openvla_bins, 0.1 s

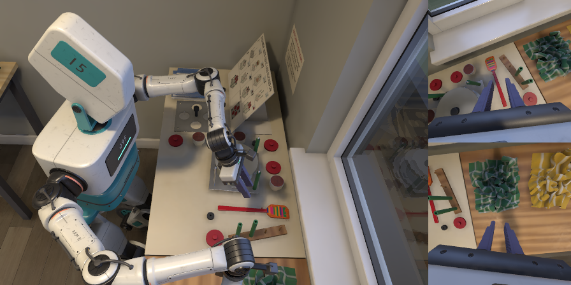R 43 409 929, -5 62 78, -25 75 -61, 26. L 115 161 1136, 40 65 65, -25 76 -61, 34. Base. Camera 1172, 5 -62 -78

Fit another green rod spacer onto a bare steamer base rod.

128 128 128 128 128 128 52 123 145 118 128 127 130 68 128 128 128
